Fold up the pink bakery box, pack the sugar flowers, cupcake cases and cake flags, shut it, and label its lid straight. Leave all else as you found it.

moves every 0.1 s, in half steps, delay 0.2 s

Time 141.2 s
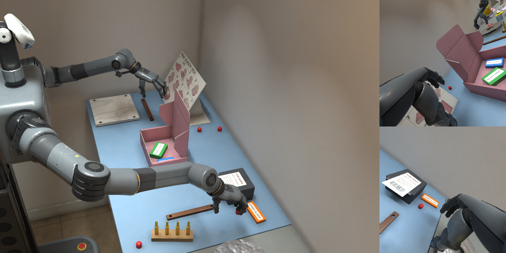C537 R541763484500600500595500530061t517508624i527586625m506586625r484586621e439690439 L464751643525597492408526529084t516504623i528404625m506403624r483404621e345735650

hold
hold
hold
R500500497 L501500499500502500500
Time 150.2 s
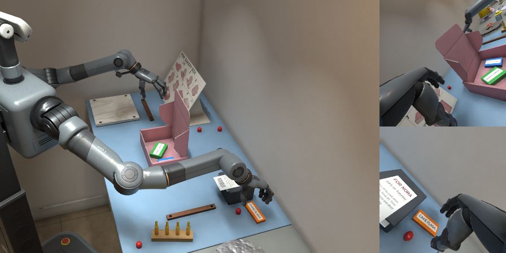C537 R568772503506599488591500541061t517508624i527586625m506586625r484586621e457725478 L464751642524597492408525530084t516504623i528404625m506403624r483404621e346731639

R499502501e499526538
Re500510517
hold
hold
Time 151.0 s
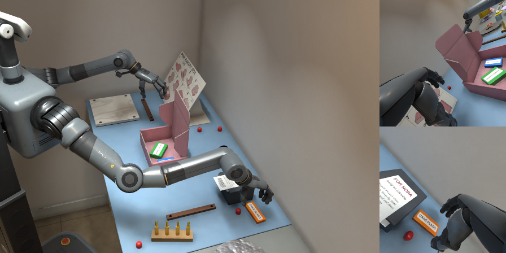C537 R568773503506599488591500541061t517508624i527586625m506586625r484586621e456734488 L464751642524597492408525530084t516504623i528404625m506403624r483404621e346731639

R516554518
R507548510
R500540503
R499532499
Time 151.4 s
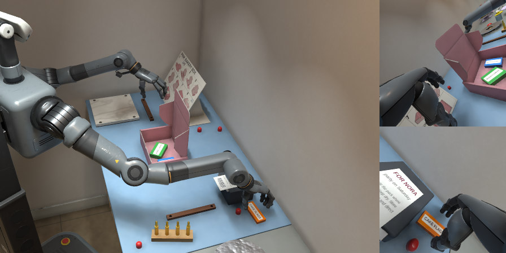C537 R572785508505599487591501541061t517508624i527586625m506586625r484586621e460732496 L464751643524597492408525530084t516504623i528404625m506403624r483404621e346731639

R500528500
R501516501
hold
R499500499
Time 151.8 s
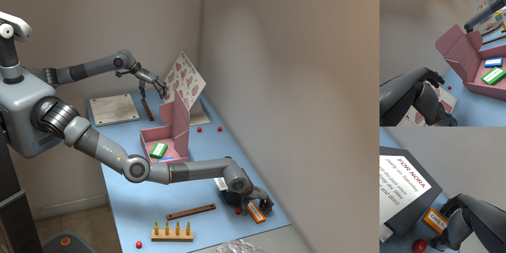C537 R572792508505599487591501541061t517508624i527586625m506586625r484586621e461732498 L464751642524597492408525530084t516504623i528404625m506403624r483404621e346731639

Rt500501500i500497500m500497500r500497500
Rt500506500i499492500m500492500r501492500
Rt500510500i499488500m500488500r501488500
Rt500510500i499488500m500488500r501488500
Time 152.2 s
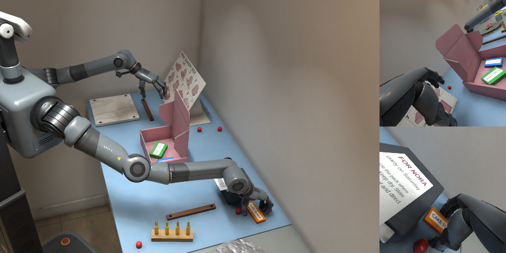C537 R572792508505599487591500541061t517508624i527586625m506585625r484586621e461732499 L464751642524597492408525530084t516504623i528404625m506403624r483404621e346731639

Rt500509500i499489500m500489500r501489500
Rt500509500i499495500m500495500r500494500
Rt500499500i500499500m500500499r500495500
Rt500504499i500498499m500500499
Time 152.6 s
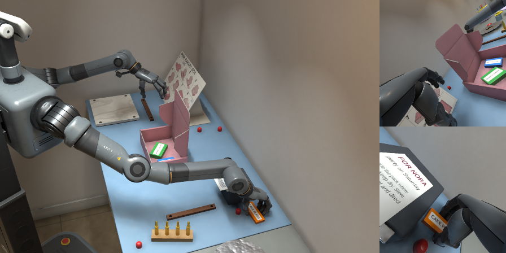C537 R572792508506599487591500541038t517518624i526573625m506572625r485572621e461732498 L464751643524597492408525530084t516504623i528404625m506403624r483404621e346731639

Rt501507498i500496499m500498499
Rt501510498i500495499
Rr500498499
Rt500511498i499493499m500495499
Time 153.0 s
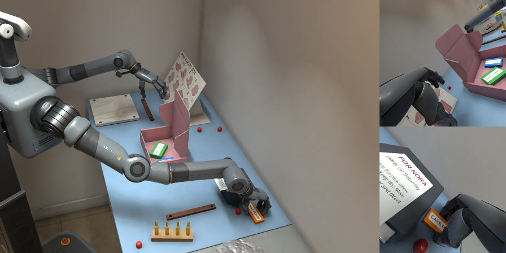C537 R572792508505599487591500541036t517519624i526571625m506571624r486568621e461732498 L464751642524597492408525530084t516504623i528404625m506403624r483404621e346731639

hold
hold
hold
R494456494
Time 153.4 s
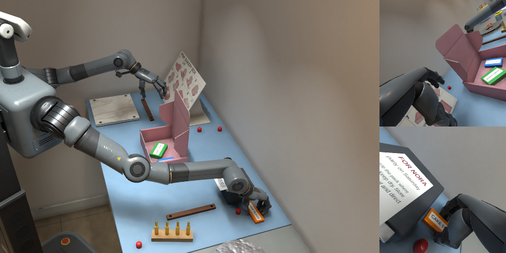C537 R572792508506599487591500541035t517520624i526571625m506571624r486568621e461732498 L464751642524597492408525530084t516504623i528404625m506403624r483404621e346731639

R484414487
R460406480
R433422474
R418434472
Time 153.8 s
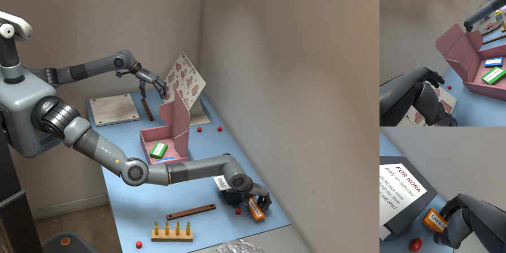C537 R571784507505599487591500541035t516519623i526571625m506570624r486568621e458734493 L464751643524597492408525530084t516504623i528404625m506403624r483404621e346731639

R412444475
R404458486500498500500
R398470498
R394480505500498503500
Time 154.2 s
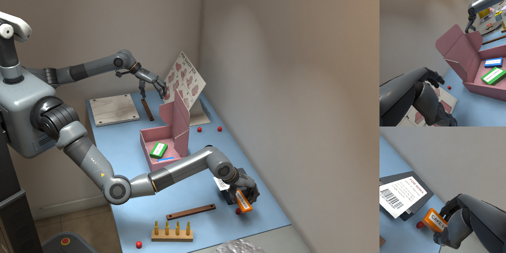C537 R554769501506599487591500541035t516519623i526571625m506571624r486567621e445740478 L464751642524597492408525530084t516504623i528404625m506403624r483404621e346731639

R394484510500496503500
R394486513
R400488513
R436492507500498503500
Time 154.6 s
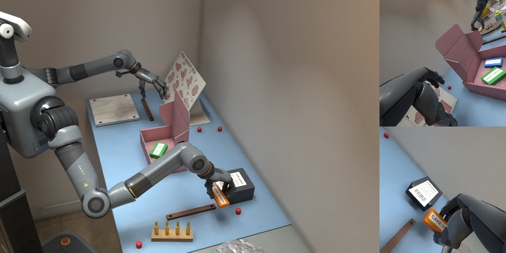C537 R529763503507599487590499543035t516519623i526571625m506571624r486567621e425748468 L464751642524597492408525530084t516504623i528404625m506403624r483404621e346731639

R479498502
Rt502511499r500500501
hold
hold
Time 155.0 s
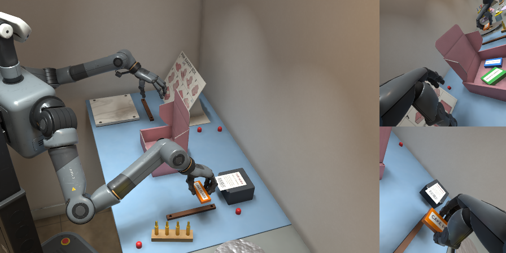C537 R518762504506599487590500544035t516519623i526571625m506571624r486567621e419750467 L463751642524597492408525530084t516504623i528404625m506403624r483404621e346731639

R497498503r500498499 L496498501
R499498504 L494498503 B500500498
R500500506 L496500504 B500500495
R503500506500498500500t501511498r500500501 L499502504500498500500 B500500493
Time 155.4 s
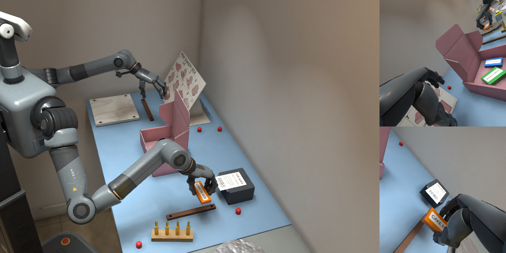C537 R518762504506599487590501544035t517520624i526571625m506571625r486567621e419750467 L464751643524597492408525530084t516504623i528404625m506403624r483404621e345731639

R501500507 L496500504 B500500491
R501500513500498500500 L492498506500498500500 B500500489
R502498518500498500500r500499500 L487498513500498500500 B500500488
R503498523500496500500 L485500516500496500500 B500500487
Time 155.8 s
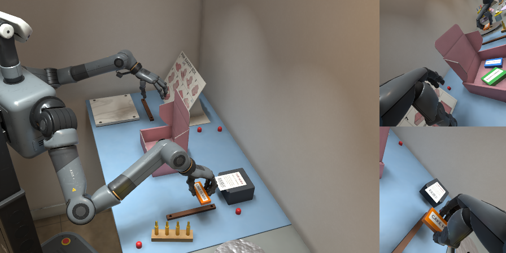C537 R518762503506599487590501544035t517520624i526571625m506571625r486566621e419750466 L465751642524597492408525531084t516504623i528404625m506403624r483404621e346731639

R503500528500494500500 L482502518500494500500 B500500486
R504500533500494500500 L479502521500494500500 B500500484
R506500534501494499500 L478498523500496500500 B500500483
R506500537501494499500 L475498526500494500500 B500500482
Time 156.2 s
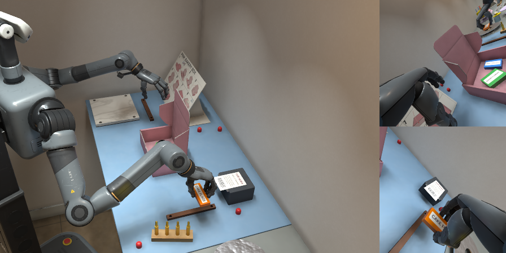C537 R517762501505599487590501543035t517520624i526571625m506570625r486566621e419750464 L466751640524597492408525531084t516504623i528404625m506403624r483404621e348732640

R506500540500494500500 L473500527500494500500 B500500481
R506498542500494500500 L473500530500494500500 B500500480
R506498545500492500500 L470500533500492500500 B500500478
R509498548500492500500 L469500531500492500500 B500500477
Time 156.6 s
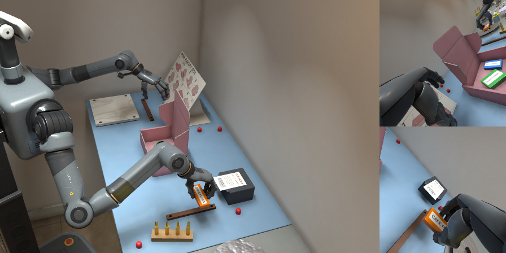C537 R517762500506599487591500542035t517520624i526571625m506570625r486566621e418750462 L467751639524597492409526533084t516504623i528404625m506403624r483404621e348733642

R507500549500492500500 L468500533500492500500 B500500477
R507500552500490500500 L466500537500490500500 B500500477
R509500554501490499500 L465500538500490500500 B500500477
R509498557501490499500 L463500540500492500500 B500500476
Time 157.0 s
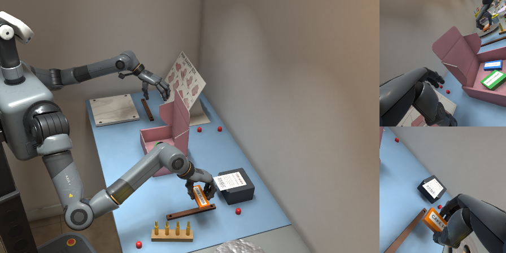C537 R517762498505599487591501541035t517520624i526571625m506570625r486566621e419750460 L468751638524597491409526533084t516504623i528404625m506403624r483404621e349734643

R509498557500492500500 L463500537499492501500 B500500476
R509500557500492500500 L462500538500490503500 B500500476
R509500557500490500500t500510498m500495499r500499499 L465500538501490501500 B500500476
R509500557500490500500 L465500538500490500500 B500500476
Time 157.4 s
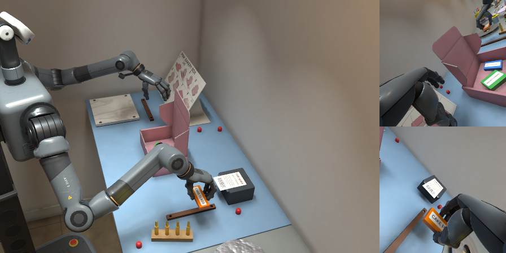C537 R517762498506599487591500541035t517520624i526571625m506570625r486566621e419750459 L468751638524597491409526533084t516504623i528404625m506403624r483404621e350735645

R509500557501490499500 L462498538500492500500 B500500477
R509500557501490499500 L462500538500492500500 B500500477
R509498557500490500500r500501500 L463500540500490500500 B500500478
R509498554500492500500 L465500538500490500500 B500500478
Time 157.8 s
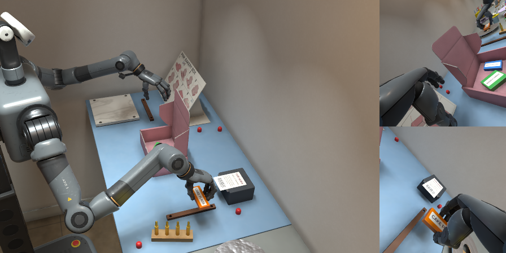C537 R517762498506599487591500541035t517519624i526570625m506570625r486566621e419750458 L468751638524597491409525533084t516504623i528404625m506403624r483404621e350736647

R507500552500492500500 L468500536500492500500 B500500480
R507500552500490500500 L466500534500492500500 B500500480
R507498549500492500500 L468500533500492500500 B500500482
R507498547501492499500 L469500531500492500500 B500500483
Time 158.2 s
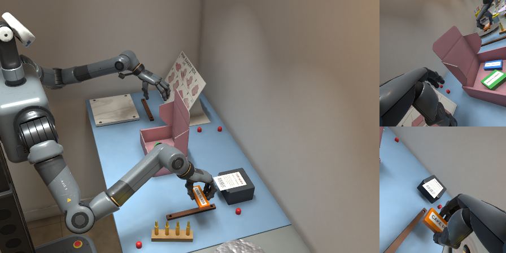C537 R517762498506599487591500541035t516519624i526570625m506570625r486566621e420749457 L467751639524597491409526533084t516504623i528404625m506403624r483404621e349736648

R507500544501492499500 L472500531500492500500 B500500484
R507500541500494500500 L475500528500494500500 B500500485
R506500537500494500500 L476500524500494500500 B500500487
R504500535500494500500 L478500523500494500500 B500500489
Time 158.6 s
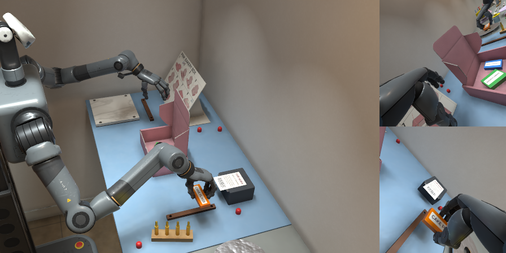C537 R517762500506599487591500542035t516519624i526570625m506570625r486566621e420749457 L466751640524597492409526532084t516504623i528404625m506403624r483404621e348736649

R504498533500494500500 L478500523501494501500 B500500491
R503500528 L480498520 B500500492
R503500523500496500500 L485500516499496501500 B500500494
R503500517m500495498r500501501 L489500511 B500500495
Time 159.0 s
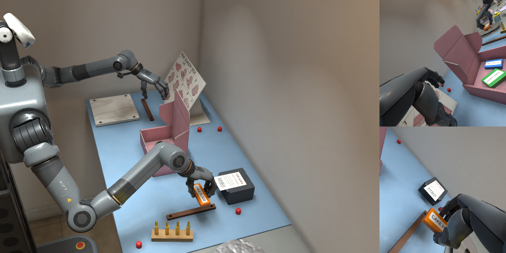C537 R518762502506599487590500543035t516519624i526570625m506570625r486566621e421749458 L465751641524597492409526531084t516504623i528404625m506403624r483404621e347735650

R503498514500498500500 L490500510500498500500
R501498513500498500500 L492500509500498500500
R501500510 L493500507500498500500
R500500508500498500500 L494500506
